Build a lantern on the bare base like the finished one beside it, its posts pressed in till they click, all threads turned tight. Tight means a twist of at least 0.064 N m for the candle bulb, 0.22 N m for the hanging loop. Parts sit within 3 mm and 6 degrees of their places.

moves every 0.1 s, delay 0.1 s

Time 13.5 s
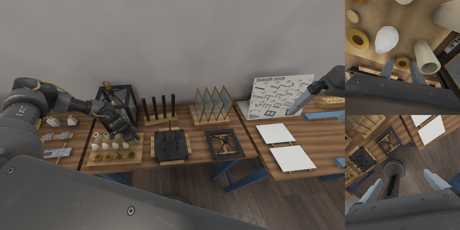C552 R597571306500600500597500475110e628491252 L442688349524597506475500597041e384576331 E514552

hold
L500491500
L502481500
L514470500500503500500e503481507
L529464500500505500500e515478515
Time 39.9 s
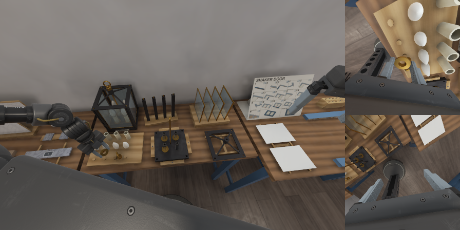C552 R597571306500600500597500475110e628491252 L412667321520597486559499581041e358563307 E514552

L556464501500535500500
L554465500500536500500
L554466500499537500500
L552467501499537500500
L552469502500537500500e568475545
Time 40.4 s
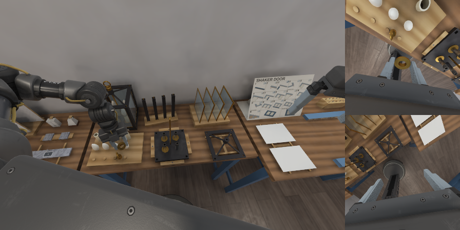C552 R597571306500600500597500475110e628491252 L441649321507597477596500529041e384557334 E514552

L551470503500537500500e576465538
L551470504500537500500e576463530
L552471505500537500500e579461520
L554471505500537500500e578462512
L556472506500537500500e577467504
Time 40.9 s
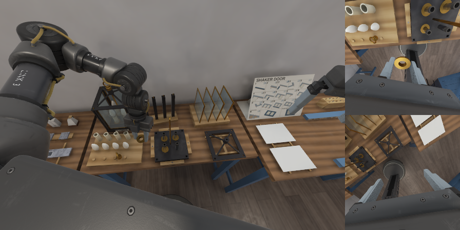C552 R597571306500600500597500475110e628491252 L468633323490597478592500461041e425537348 E514552

L559476507499536500500e579465495
L559484508499534500500e577470488
L557503511500532499500e573490486
L550524512501530499500
L533546513501527499500
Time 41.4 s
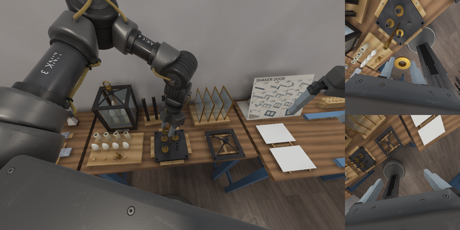C552 R597571306500600500597500475110e628491252 L495626327479597486556500417041e457527344 E514552

L515559512500523499500e531546498
L504563511500515499500
L500559509501507499500
L499548506501502499500
L499539503
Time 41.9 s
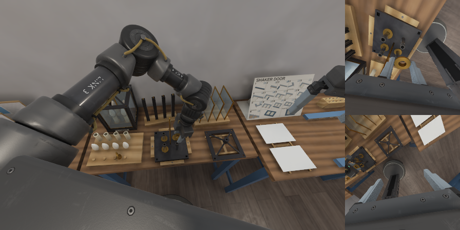C552 R597571306500600500597500475110e628491252 L505653332476597493525499403041e475547342 E514552

L499527501
L499518500e500519500
L499510500e498515501
L499506500e498512501
L499502500500500500500
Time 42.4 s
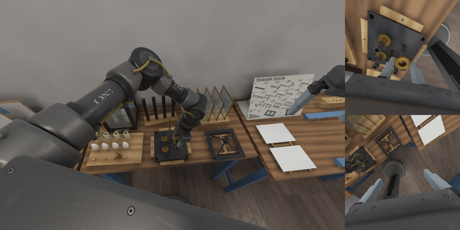C552 R597571306500600500597500475110e628490252 L505666333476597494525500403041e475560341 E514552

hold
hold
hold
hold
L500501500
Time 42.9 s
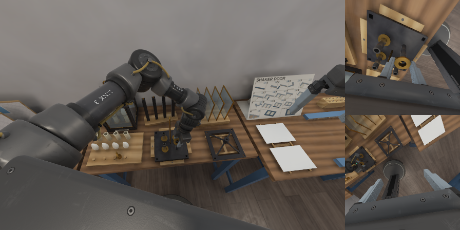C552 R597570306500600500597500475110e628490252 L505667333476597494525500403041e475560341 E514552

L500503500
L500505500
L500505500
L500503500
hold
